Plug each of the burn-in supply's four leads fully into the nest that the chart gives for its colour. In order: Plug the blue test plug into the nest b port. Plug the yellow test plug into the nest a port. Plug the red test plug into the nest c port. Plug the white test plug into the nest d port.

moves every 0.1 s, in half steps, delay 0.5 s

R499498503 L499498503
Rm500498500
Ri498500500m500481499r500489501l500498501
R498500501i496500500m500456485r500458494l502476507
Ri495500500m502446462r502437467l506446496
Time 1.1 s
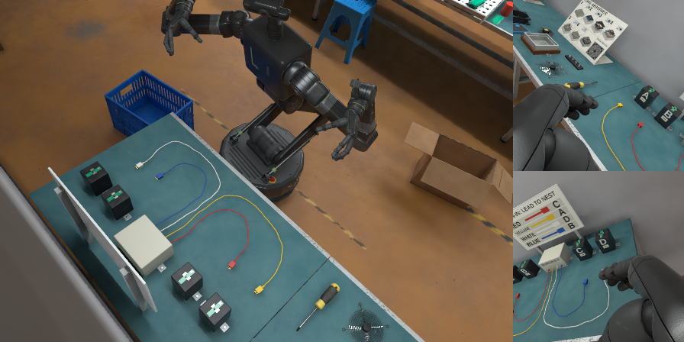C554 R461727551550546426415509448096t515488623i521606624m504606625r487607622l472604602e435766640 L588735449420551470466501594096t515512623i521394624m504394625r487393622l472396602e646784500

Rm502461457r503452448l507440467
Ri498500500m502484471l505464455
Rl501491467
Rm500499494l500501486
Rm500500495r500500498l500501496
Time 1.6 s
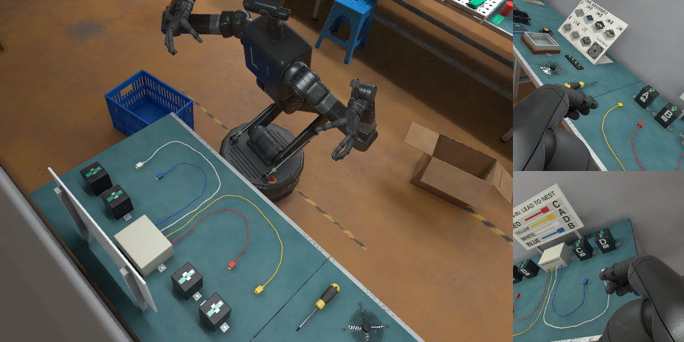C554 R461727551550546427415509448085t515488623i518605624m504570616r487574619l473587608e435766640 L588735449420551470466501594096t515512623i521394624m504394625r487393622l472396602e646784500

R501498502r500500496l500501497
R503498501499498498500r500500498
R509498499500496496500r500500498
R516498499500492493500e499498503
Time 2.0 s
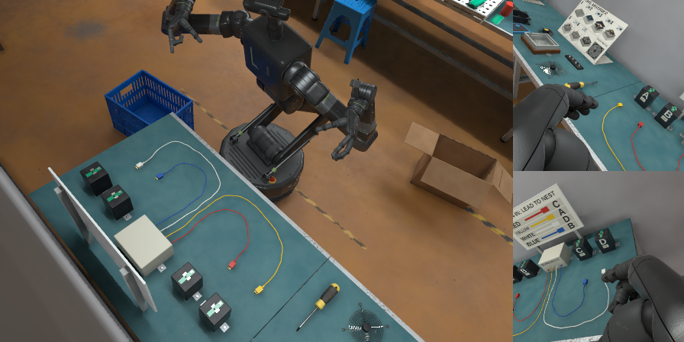C554 R461727551550546427415509448072t515488623i515605624m506543578r490540571l479538564e435766640 L588735449420551470465501594096t515512623i521394624m504394625r487393622l472396602e646784500

R523498499501488490500e500494507
R528496499499486487500e501496509
R535494499498482482500e500496507
R540494500499480479500e500496507
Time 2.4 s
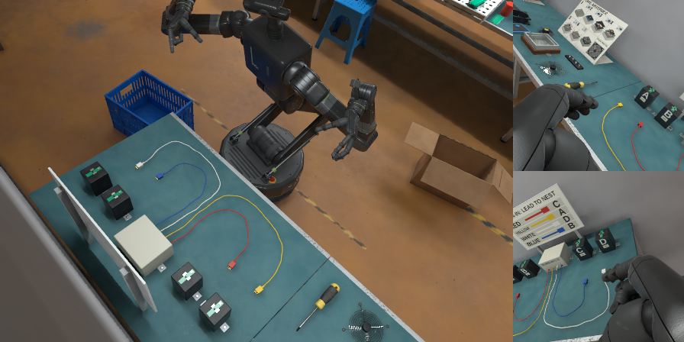C554 R462727551550546427415510448072t515488623i515606624m506543574r490540568l478539560e435767640 L588735449420551470465501594096t515512623i521394624m504394625r487393622l472396602e646784500

R546490501498478475500e500494507
R550484504498476471500e500492507
R552480507499474465500e500492507
R553474511501472461500e500492507
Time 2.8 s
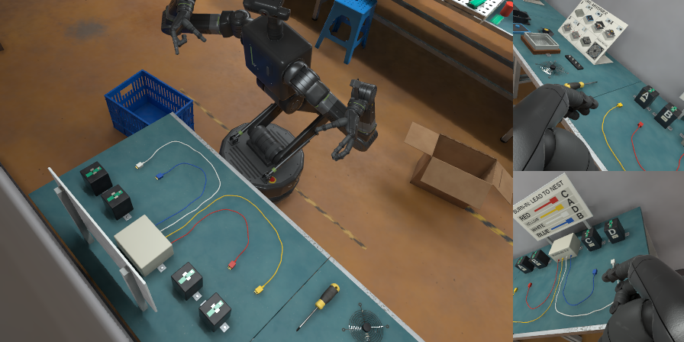C554 R467726550560541431421516441072t515488623i515606624m506543574r490540567l478539560e435765641 L588735449420551470465501594096t515512623i521394624m504394625r487393622l472396602e646784500

R552468514501472457500e501490509
R549460516501474450500e502490511
R544452517502474444500e501492513
R535444518502474440500e501490513
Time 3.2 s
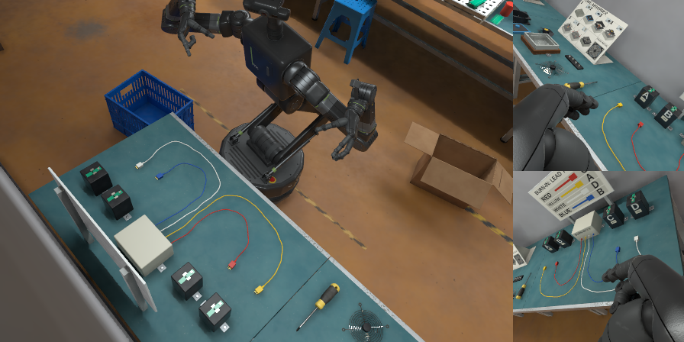C554 R478724551576528442435529429072t515488623i515606624m506543574r490540567l478539560e435764643 L588735449420551470465501594096t515512623i521394624m504394625r487393622l472396602e646784499

R522436516504476436500e501490513
R510430515508480431500e501490513 L498498501
R496424512509482425500e501490513
R478424507510484420500e503492515
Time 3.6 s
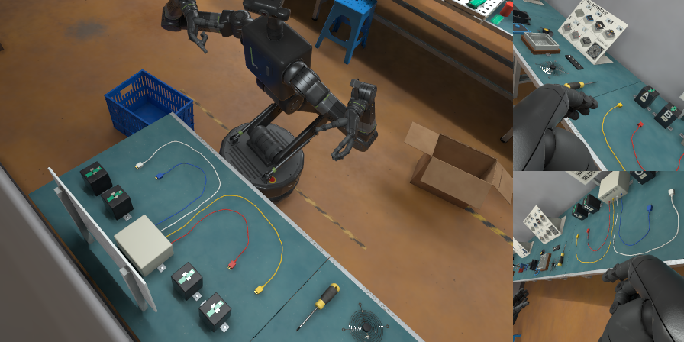C554 R489716554591502458462546420072t515488623i515606624m506543574r490540567l478539560e435762645 L588735449420551470466501594096t515512623i521394624m504394625r487393622l472396602e646784500

R458424501512486416500e504490517
R439428494516490414500e504490514
R419436485519494412500e504490517
R405450478523496409500e504490517
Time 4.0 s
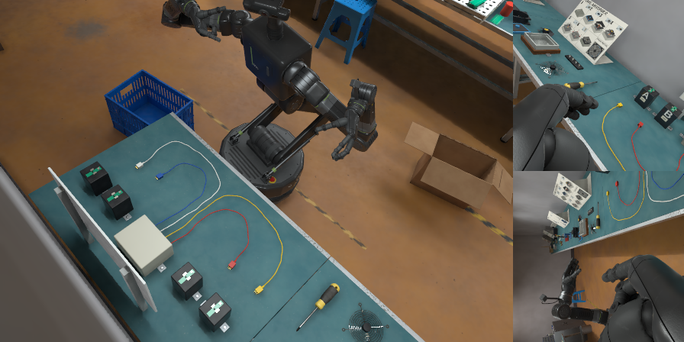C554 R493701557587461471499558419072t515488623i515606624m506543574r490540567l478539560e436759647 L588735449420551470466501594096t515512623i521394624m504394625r487393622l472396602e646784500

R391466470524500408500e504490517
R379486466528502406500e505490518
R372508463530504407500e505492516
R371532462535506406500e505492516
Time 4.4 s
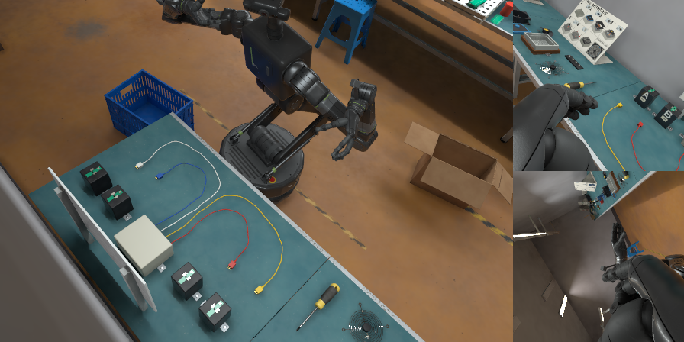C554 R483685557554421471540554426072t515488623i515606624m506543574r490540567l478539560e436757651 L588735449420551470466501594096t515512623i521394624m504394625r487393622l472396602e646784500

R375556464537508405500
R380578468538508407500e505494516
R390596473539508409500e506490517
R403616479543508408500e506490517
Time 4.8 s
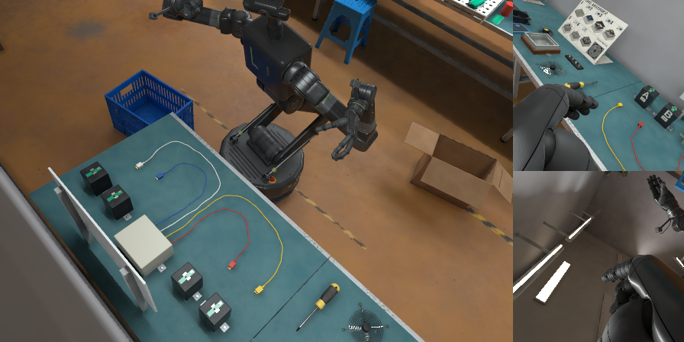C554 R458679549497411455569531434072t515488623i515606624m506543574r490540567l478539560e437755654 L588735449420551470465501594096t515512623i521394624m504394625r487393622l472396602e646783500

R418624498543510411500e510490527
R431618530540512422500e517492541
R438604566538516433500e527492556
R449588595535518444500e537496572
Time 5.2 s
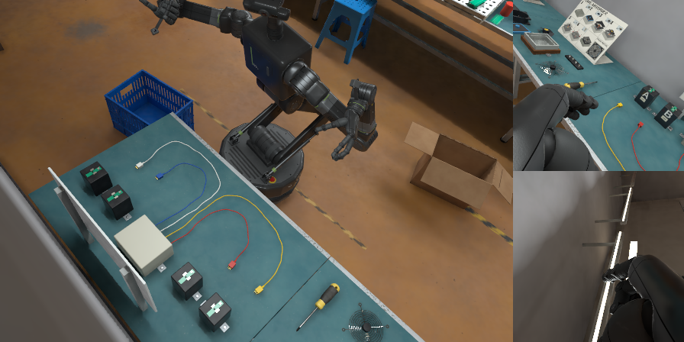C554 R431692542447443438576500435072t515488623i515606624m506543574r490540567l478539560e438753657 L588735449420551470465501594096t515512623i521394624m504394625r487393622l472396602e646784500

R462582610535518451500
R473578617536516460500
R482574621535510470500
R491568622535506480500
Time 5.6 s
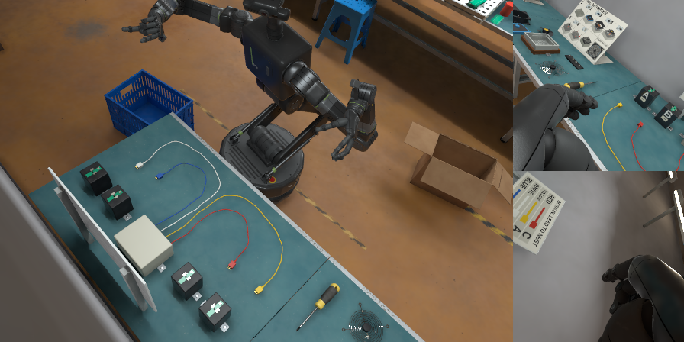C554 R414719543424501435564479426072t515488623i515606624m506543574r490540567l478539560e442752665 L588735449420551470466501594096t515512623i521394624m504394625r487393622l472396602e646784500

R503560619532500484500
R514550610529496486500
R523540599525492487500
R528532589520490490500
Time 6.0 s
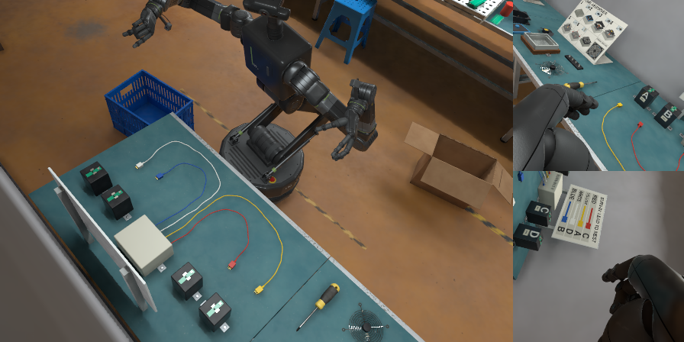C554 R406737566424540449547481414072t515488623i515606624m506543574r490540567l478539560e452751681 L588735449420551470466501594096t515512623i521394624m504394625r487393622l472396602e646784500

R531524578515490490500
R533518569512490490500
R532512558511490491500
R531508549507490493500
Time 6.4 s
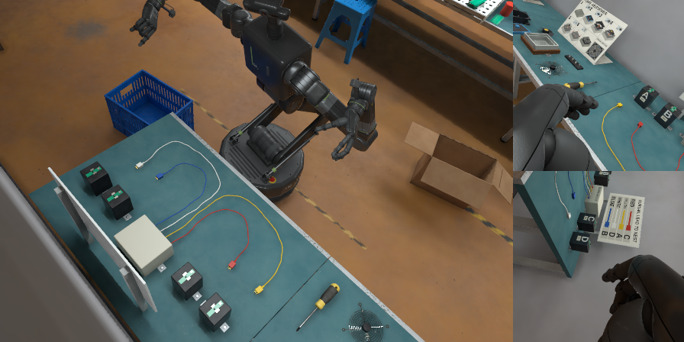C554 R408750590429558459546495412072t515488623i515606624m506543574r490540567l478539560e465749694 L588735449420551470466502594096t515512623i521394624m504394625r487393622l472396602e646784500

R528506539506490494500
R523502533503492493500
R518500524502492496500
R514500517501494497500e519492507
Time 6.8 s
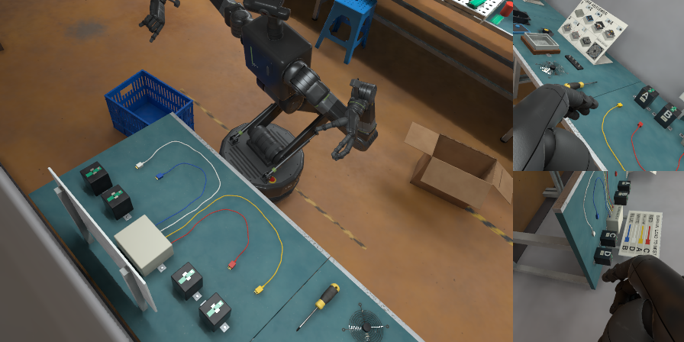C554 R415755606436566461552500415072t515488623i515606624m506543574r490540567l478539560e476747701 L588735449420551470466502594096t515512623i521394624m504394625r487393622l472396602e646784500

R508500509
hold
hold
R497500499
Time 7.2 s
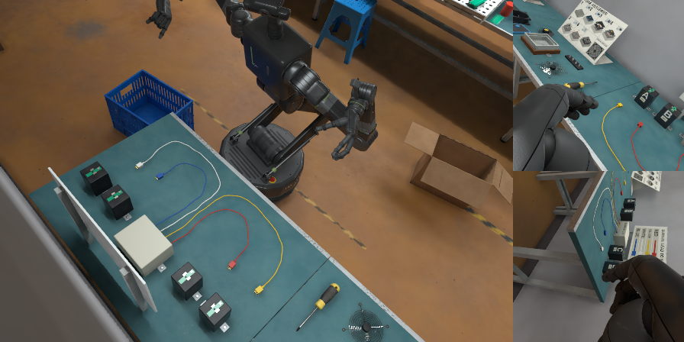C554 R421756614442570459558500418072t515488623i515606624m506543574r490540567l478539560e483746704 L588735449420551470466502594096t515512623i521394624m504394625r487393622l472396602e646784500

hold
hold
B503505501
B507514503
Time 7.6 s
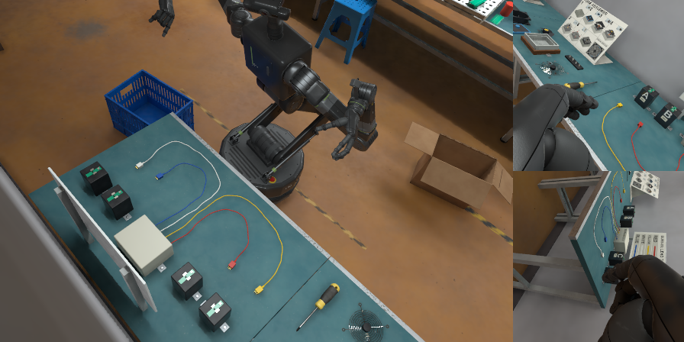C554 R423756615443571458559500420072t515488623i515606624m506543574r490540567l478539560e484745704 L588735449420551470466502594096t515512623i521394624m504394625r487393622l472396602e646784500

B513524505
B517533507
B521540509
B525547511
B528553512
B530557513
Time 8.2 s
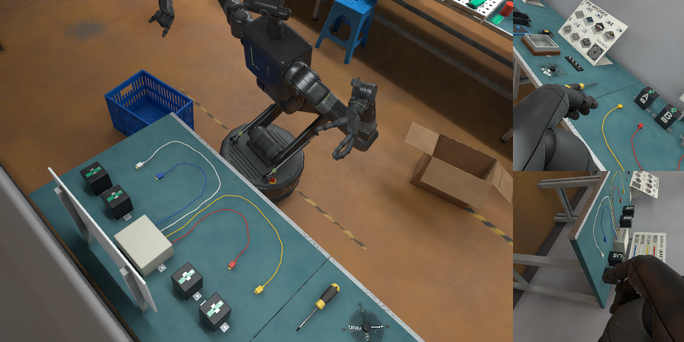C554 R423756612443570457560499420072t515488623i515606624m506543574r490540567l478539560e484745698 L589734447420551469465502594096t515512623i521394624m504394625r487393622l472396602e647784494

B531560514
B532562514
B532561513
B532560513
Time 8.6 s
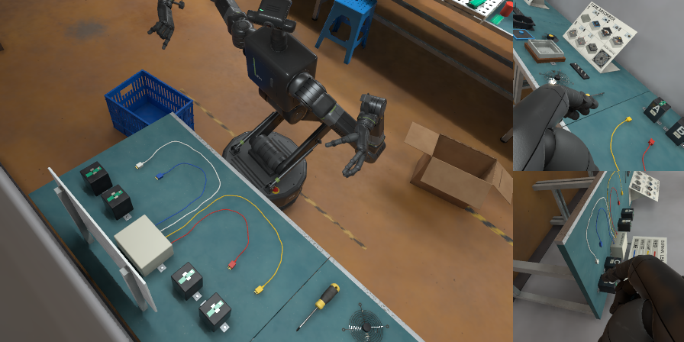C554 R426756587445571456562500422072t515488623i515606624m506543574r490540567l478539560e485745674 L597734427421551467462502593096t515512623i521394624m504394625r487393622l472396602e654784476

B530557513
B527552512
B524547511
B521539509
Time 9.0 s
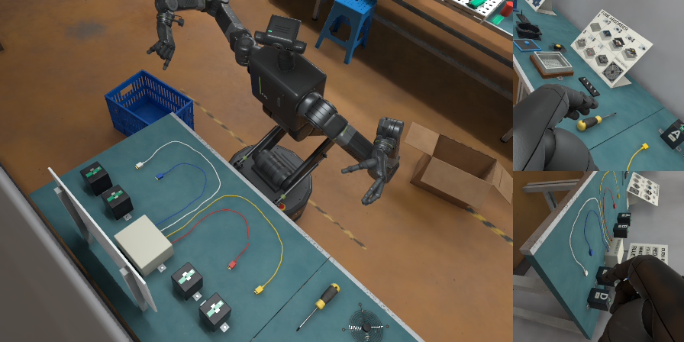C554 R431756553446571454565500424072t515488623i515606624m506543574r490540567l478539560e486745642 L608735400422551464459502591096t515512623i521394624m504394625r487393622l472396602e663783451

B517531507
B512522505
B507513503
hold
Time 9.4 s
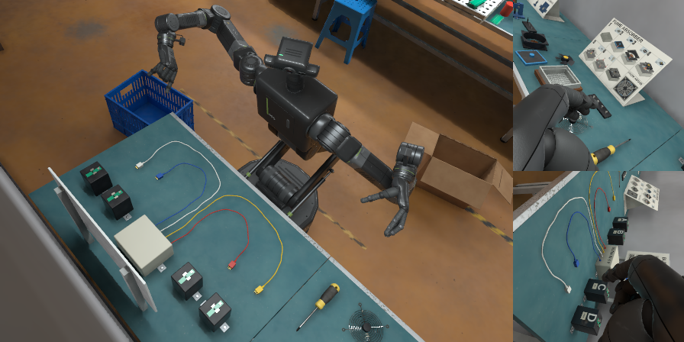C554 R437756522448571452568500427072t515488623i515606624m506543574r490540567l478539560e489745615 L620735375423551461455501590096t515512623i521394624m504394625r487393622l472396602e673783429

hold
hold
hold
hold
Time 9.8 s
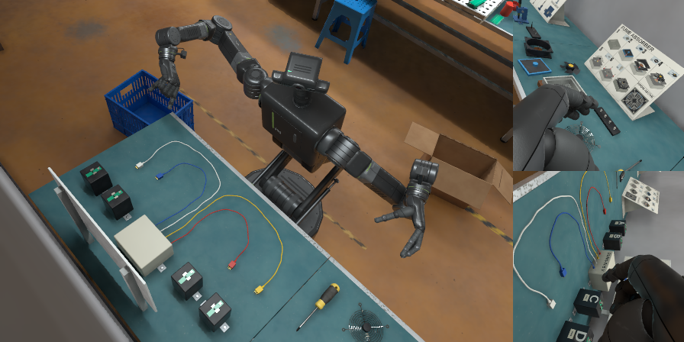C554 R441756506449571451569500428072t515488623i515606624m506543574r490540567l478539560e490745602 L626735362424551460454501589096t515512623i521394624m504394625r487393622l472396602e677783420

hold
hold
hold
hold
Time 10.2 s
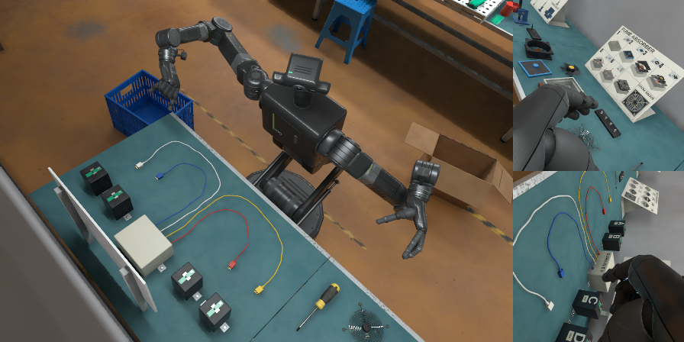C554 R441756506449571451569500428072t515488623i515606624m506543574r490540567l478539560e490745602 L626734363424551459454502589096t515512623i521394624m504394625r487393622l472396602e677784420

Li499500500m500513500r500505501
Li497500500m500539491r500528499l501515506
Li495500500m501555468r501559478l505546502
Li495500500m502544454r502557452l507562477
Lm502520462r503531449l505544453
Ll502515461
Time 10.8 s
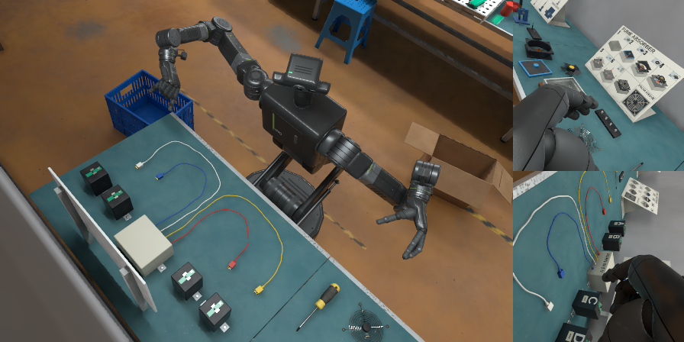C554 R441756506449571451569500428072t515488623i515606624m506543574r490540567l478539560e490745602 L626735362424551459454502589096t515512623i521394624m504394625r487393622l472396602e677784420

Ll500500480
hold
Lm500500499r500500499l501500498
Ll501500499
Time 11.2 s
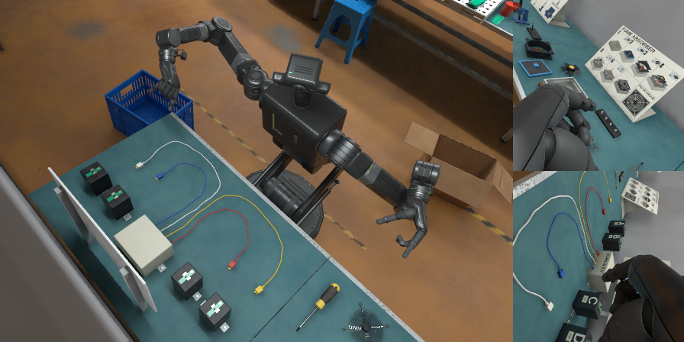C554 R441756506449571451569500428072t515488623i515606624m506543574r490540567l478539560e490745602 L626735362424551459454502589072t515512623i516395624m505455585r490459585l478456591e677784420

L496500498
L495502496502502499500
L488506493502504499500e495504492
L485510491502506499500e490506488
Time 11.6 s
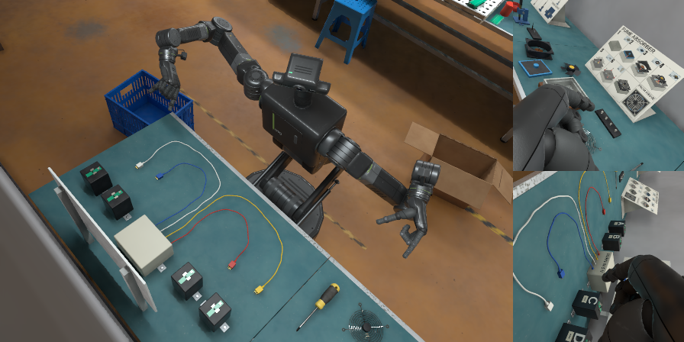C554 R441756506449571451569500428072t515488623i515606624m506543574r490540567l478539560e490745602 L626735362424551459454502589072t515512623i515395624m506456574r490460566l478461560e677784420

L479512490502508496500e489508483
L474514488502510496500e486506483
L468516487504512495500e486508478
L464518488504512495500e482508476
L460520485503514493500e480508472
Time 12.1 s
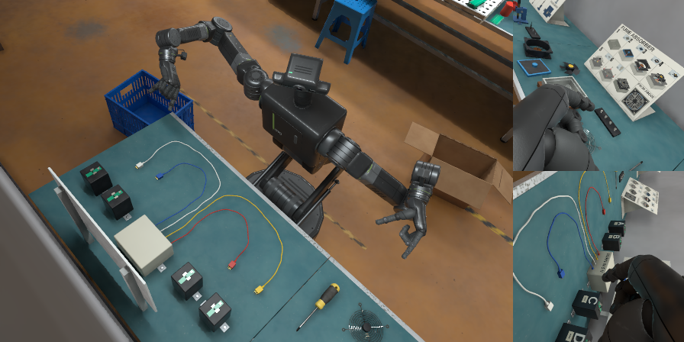C554 R441756506449571451569500428072t515488623i515606624m506543574r490540567l478539560e490745602 L625735362424552461455501589072t515512623i515395624m506456574r490460566l479461560e676784418

L453518485502516492500e478508469
L448520486503518491500e478506466
L445520488502520489500e475504464
L441520490501522487500e471504462
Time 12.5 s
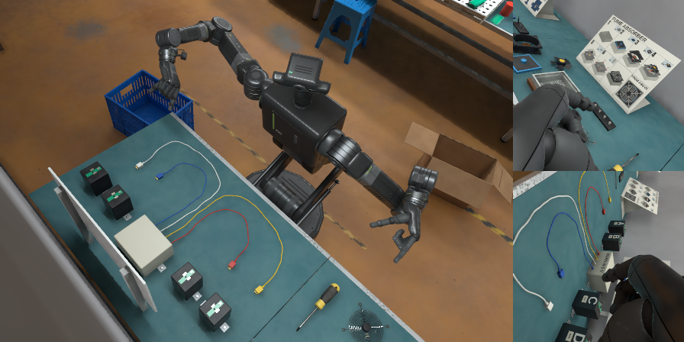C554 R441756506449571451569500428072t515488623i515606624m506543574r490540567l478539560e490745602 L619739360423555468462500592072t515512623i515395624m506456574r490460566l479461560e673786414

L438518492499522487500e468500461
L435518494499522487500e468496461
L433516496498524482500e472492461
L432514498497524481500e469488458
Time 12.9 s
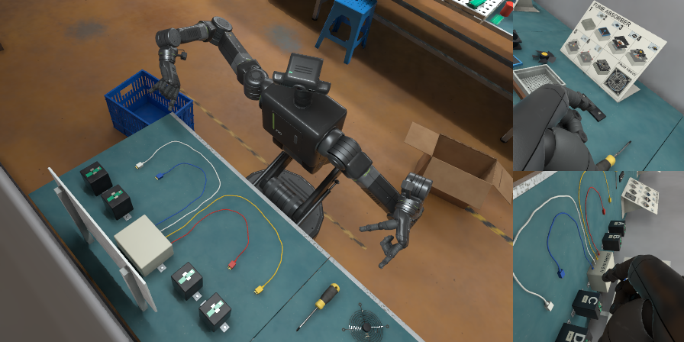C554 R441756506449571451569500428072t515488623i515606624m506543574r490540567l478539560e490745602 L610743358423559478473500596072t515512623i515395624m506456574r490460566l479461560e668787408

L435514502494524480500e467486460
L436514503493524478500e468484461
L437514505492524477500e469480463
L441512507492524477500e470476465
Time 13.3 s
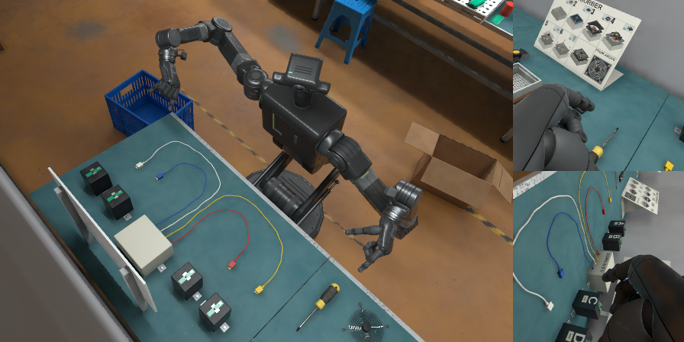C554 R441756506449571451569500428072t515488623i515606624m506543574r490540567l478539560e490745602 L597747357426567490489503599072t515512623i515395624m506456574r490460566l479461560e662786400

L446512509491522475500e471474466
L452512507490522473500e475472469
L457512506490520473500e477470472
L463514505490518473500e479470475
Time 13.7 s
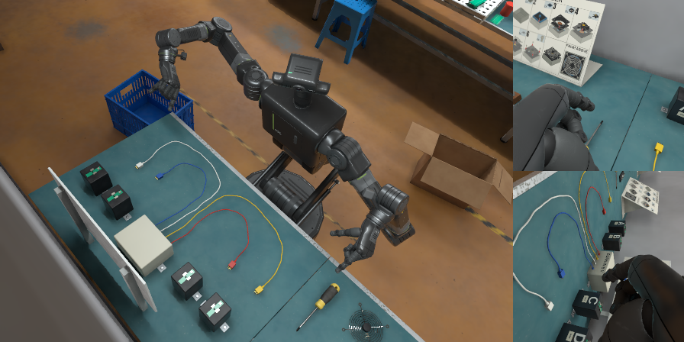C554 R441756506449571451569500428072t515488623i515606624m506543574r490540567l478539560e490745602 L585751358437577499506507600072t515512623i515395624m506456574r490460566l479461560e656782392

L469514503489516472500e483468478
L473516503489516472500e485470481
L479514501487514473500e488468484
L486514500488512474500
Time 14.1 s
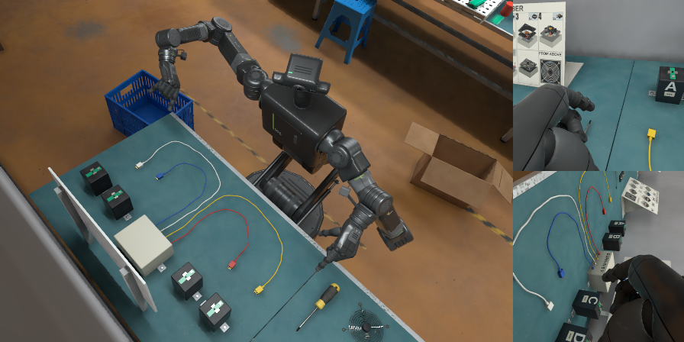C554 R441756506449571451569500428072t515488623i515606624m506543574r490540567l478539560e490745602 L574754359452588502524510597072t515512623i515395624m506456574r490460566l479461560e651776385

L492514498490510473500e492470488
L498514497491508475500e495468492
L501512494491506475500e500468493
L503512493492506477500e501472494
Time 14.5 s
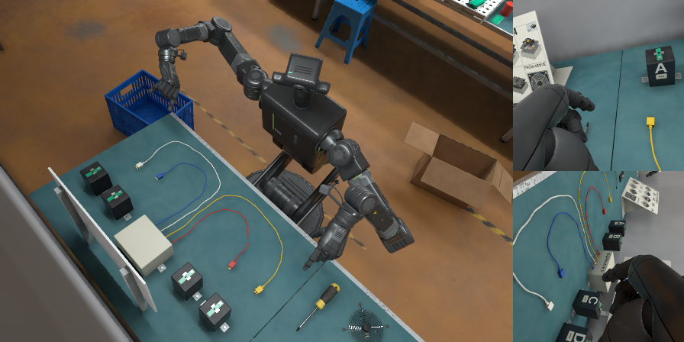C554 R441756506449571451569500428072t515488623i515606624m506543574r490540567l478539560e490745602 L569758360471596500537511592072t515512623i515395624m506456574r490460566l479461560e648769381

L507512493493506478500e503476498
L509512492493504478500e504474500
L512510492494502480500e504478500
L513508491495502482500e507482500
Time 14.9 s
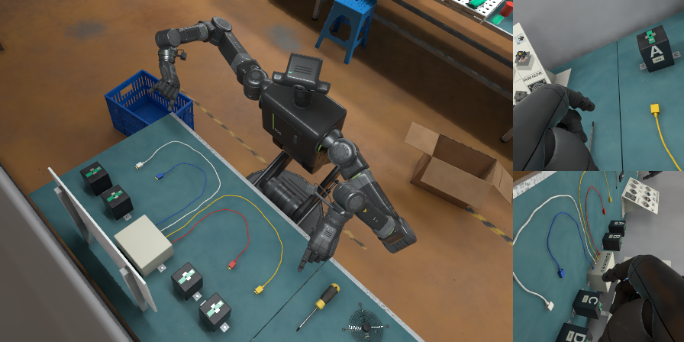C554 R441756506449571451569500428072t515488623i515606624m506543574r490540567l478539560e490745602 L568761359489599494545510589072t515512623i515395624m506456574r490460566l479461560e647763379

L513510491496502483500e506484501
L512508492496502486500e504484502
L511506495497502488500e504486502
L511504495499502491500
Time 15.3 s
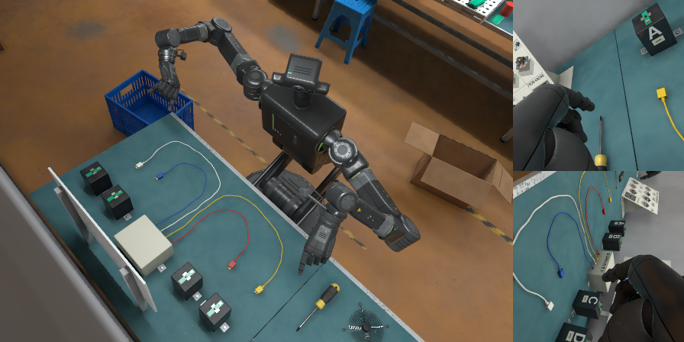C554 R441756506449571451569500428072t515488623i515606624m506543574r490540567l478539560e490745602 L570763357505599489549507587072t515512623i515395624m506456574r490460566l479461560e647758379

L509504496498500494500
L507502496498500494500
L503502498
L502500499499500498500e503494501
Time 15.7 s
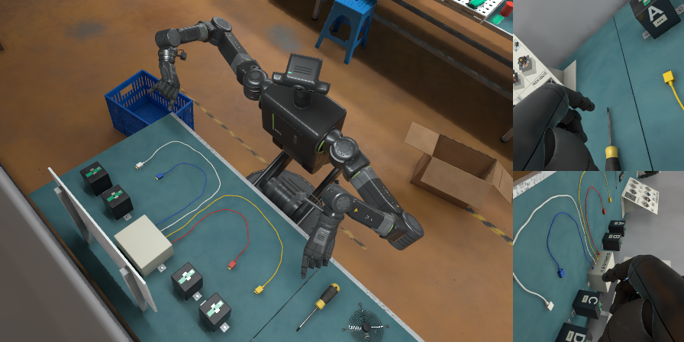C554 R441756506449571451569500428072t515488623i515606624m506543574r490540567l478539560e490745602 L573765356516598486551504586072t515512623i515395624m506456574r490460566l479461560e648755379

hold
hold
hold
hold
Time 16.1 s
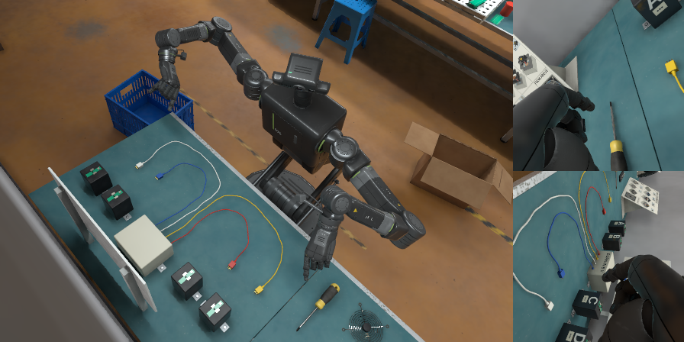C554 R441756506449571451569500428072t515488623i515606624m506543574r490540567l478539560e490745602 L575766355520597485552502586072t515512623i515395624m506456574r490460566l479461560e648755379

hold
hold
L497498499
L488500500500504500500
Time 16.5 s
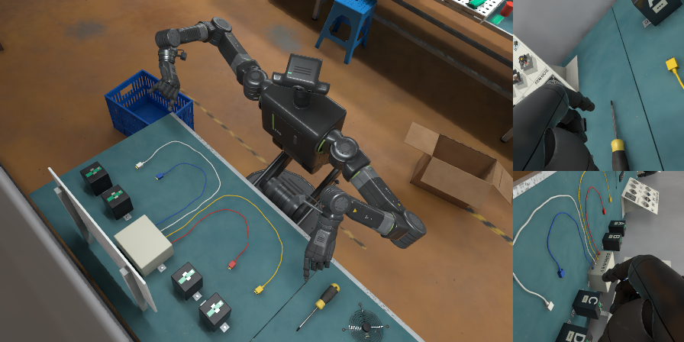C554 R441756506449571451569500428072t515488623i515606624m506543574r490540567l478539560e490745602 L575766355521597485551502586072t515512623i515395624m506456574r490460566l479461560e648754379

L473500503501510502500
L457502506501516502500
L439502508500520504500e459506481
L422502515500526504500e447506477
L405502523500532504500e436506475
L390500533498538504500e421506473
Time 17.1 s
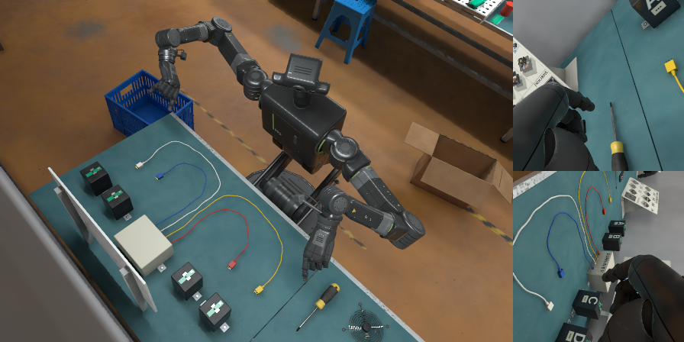C554 R441756506449571451569500428072t515488623i515606624m506543574r490540567l478539560e490745602 L572767355520597484554502584072t515512623i515395624m506456574r490460566l479461560e647755378

L377498541496542505500e410504475
L366494555494546506500e401502478
L361490568492550505500e392496484
L357488585490554506500e385490491
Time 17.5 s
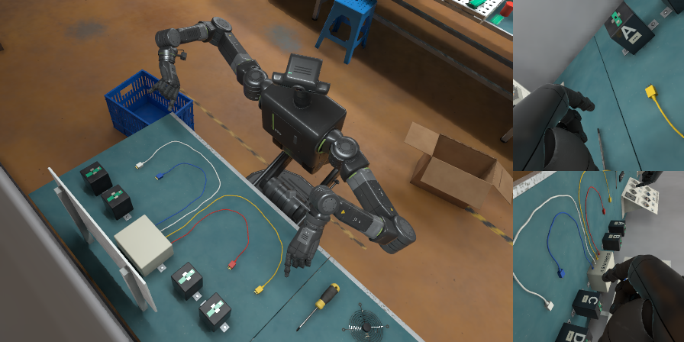C554 R441756506449571451569500428072t515488623i515606624m506543574r490540567l478539560e490745602 L557767358515597482568503573072t515512623i515395624m506456574r490460566l479461560e636756374

L355486600487556506500e379484500
L358484615484556505500e372480508
L368482628482556505500e374472519
L376484639479558504500e376470530
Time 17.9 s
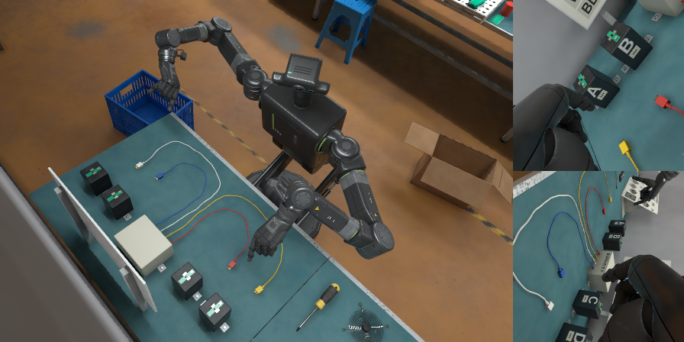C554 R440756506449571451569500428072t515488623i515606624m506543574r490540567l478539560e490745602 L530766368505597475587508549072t515512623i515395624m506456574r490460566l479461560e616756369

L388484648477558505500e383464540
L403488653475554506500e390464547
L416494651474552505500e397464554
L428498651474550505500e405466559
